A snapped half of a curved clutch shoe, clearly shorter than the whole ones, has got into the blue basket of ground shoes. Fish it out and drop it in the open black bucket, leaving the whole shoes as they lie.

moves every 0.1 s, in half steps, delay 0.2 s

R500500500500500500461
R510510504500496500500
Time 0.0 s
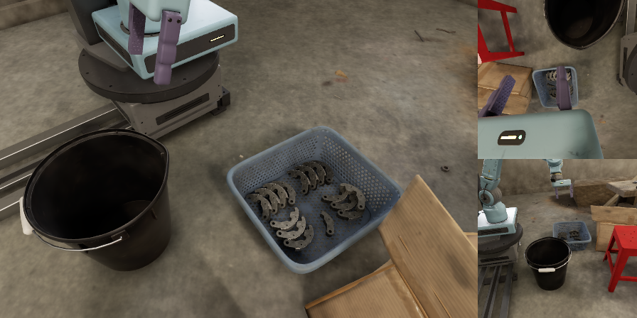C550 R467552339471593477444503583072e454460413

R525526509499492501500
R543546515497486500500
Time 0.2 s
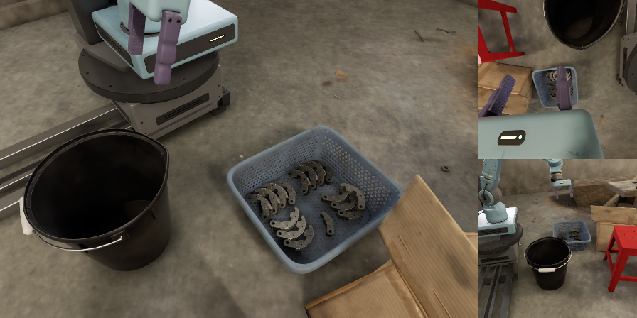C550 R468552339472593477443503582064e454460413

R558562520497480500500
R566572522496478502500
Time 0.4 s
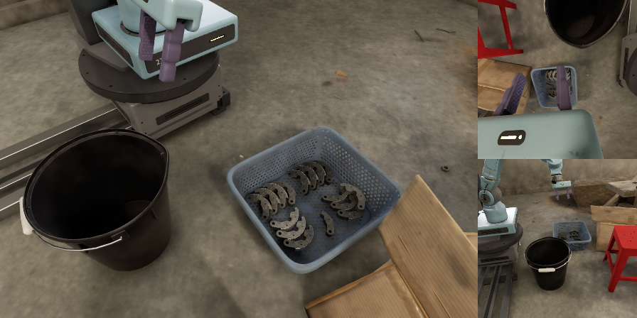C550 R474559341473593474437504578033e456461412

R569574522494476500500
R569574522496476499500
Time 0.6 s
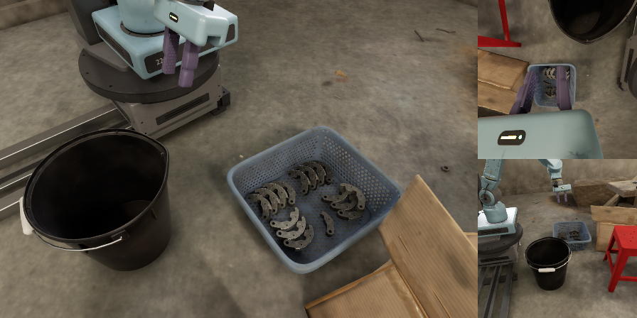C550 R479565343475592471432504573033e461463409

R569574522497478500500
R569576522496476502500
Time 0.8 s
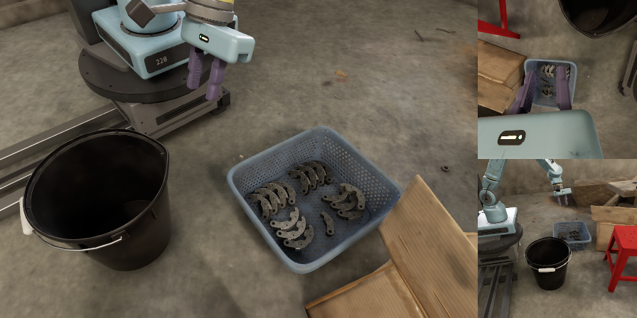C550 R487573346478592467426506567033e467466407

R569576522494476500500
R570576521496476499500
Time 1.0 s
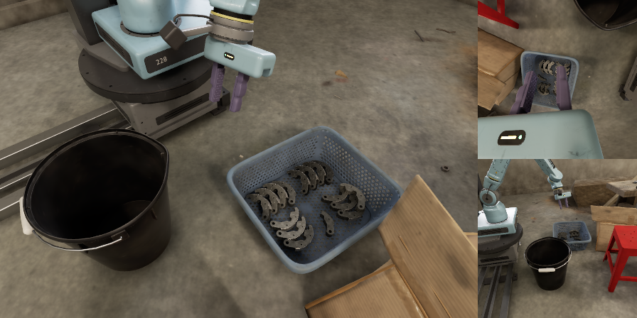C550 R496584349481591463419506558033e474470405

R569576519496476499500
R567576518494476500500
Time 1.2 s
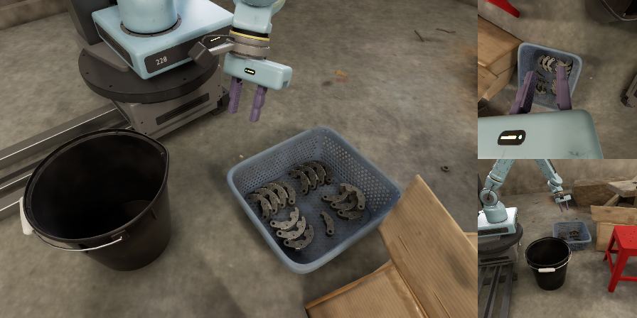C550 R504592351485591461414507550033e483475404

R569576519494476500500
R569578516494476500500
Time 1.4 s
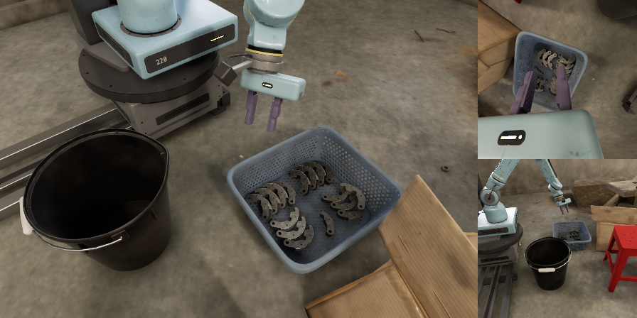C550 R512601353488590458410508542033e493481404

R567578515496478502500e582570517
R567580515496476502500e574572516
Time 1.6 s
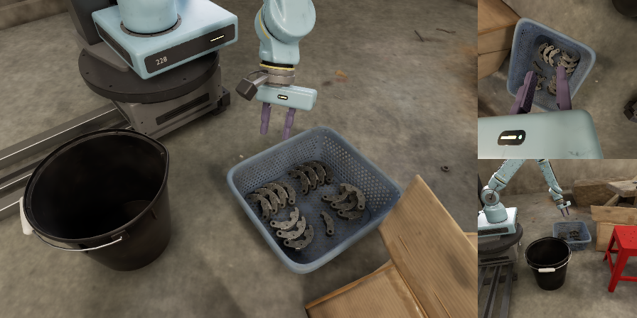C550 R519610355492589455406508534033e503488406

R566580514496476499500e564574510
R566580514496476499500e550574499
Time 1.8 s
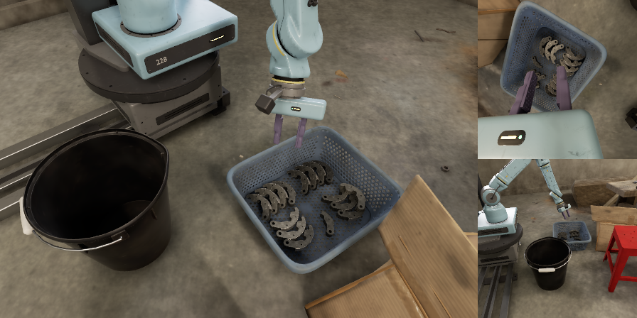C550 R524616356494589454404508527033e511496408

R566582511496476499500
R563584508496476499500
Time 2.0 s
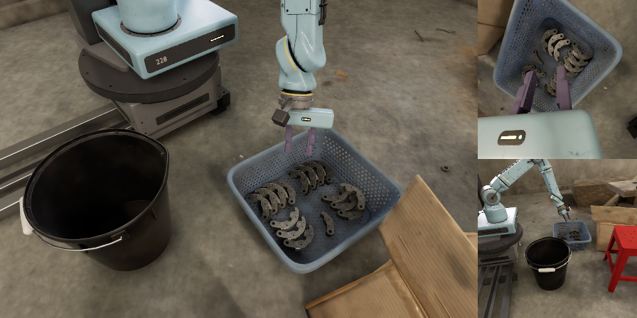C550 R531625358499588453402508518033e517505408

R561586504494476500500
R559586500494478500500
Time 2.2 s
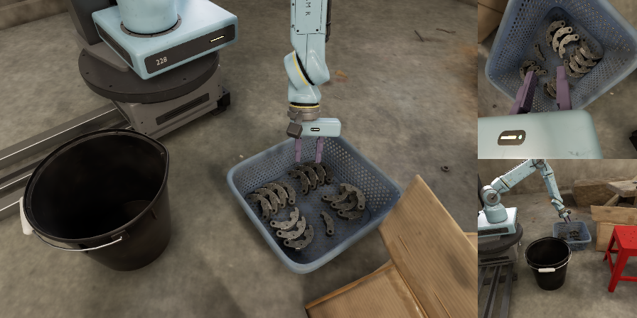C550 R540637359504587451401509507033e521513406

R555588496496478499500
R543580491497484500500
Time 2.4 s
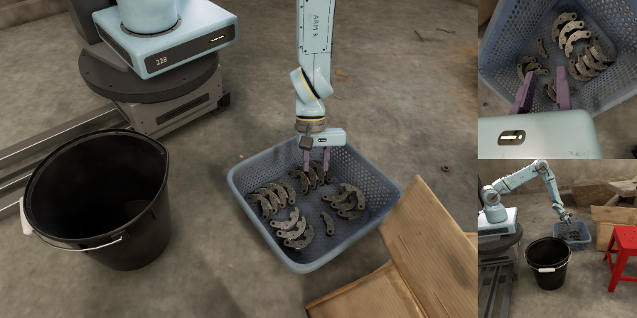C550 R547647359508586450400508498033e524523405

R532568486499492499500
R522552485
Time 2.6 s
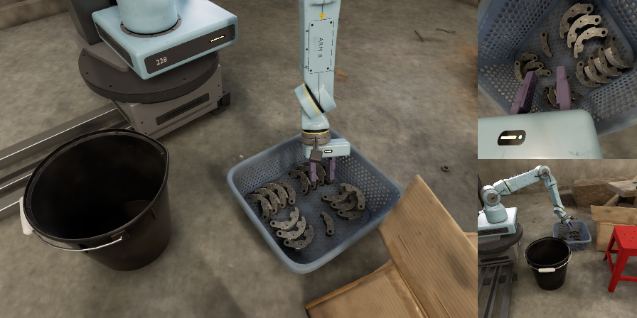C550 R550654358510586450401508494033e526533404

R512538484
R507522490500500500500
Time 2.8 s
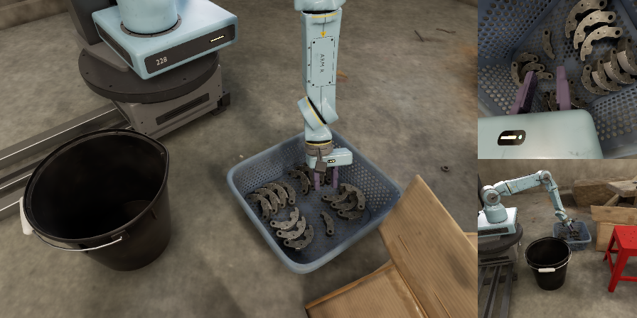C550 R553661356511586450401509493033e527540403

hold
hold
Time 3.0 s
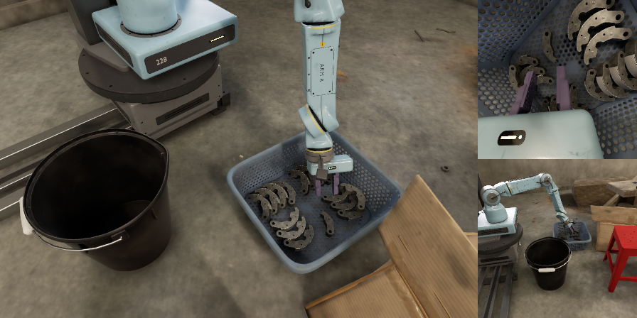C550 R553663355511586450401509493033e527543403

R500500497
R504510490
R509522481503500500500
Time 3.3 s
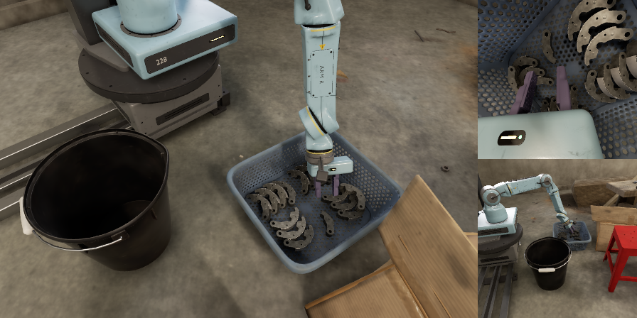C550 R553663355511586450401509493033e527543403

R513536474506502500500
R518546468506502500500
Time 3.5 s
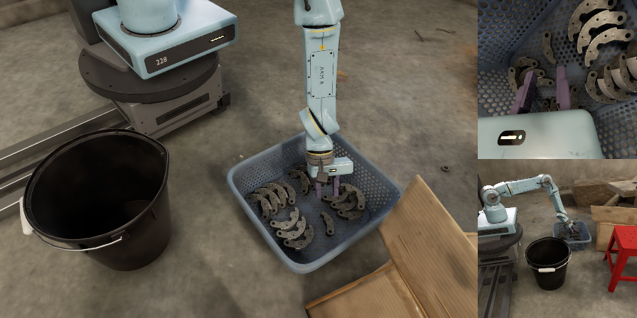C550 R554665354511586450401509493033e527546403

R515554468504500501500e483566474
R510554468503500500500e468564452
